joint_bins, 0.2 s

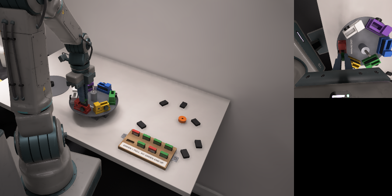R joints -32 5 -27 135 -1 45 -71, 369 21 129, -6 -6 -100, 97 -24 -5, 9. Torso joints 486. Camera -363 -355 759, 78 14 -61, 23 -97 8

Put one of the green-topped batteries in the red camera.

131 121 127 140 133 108 120 1 128
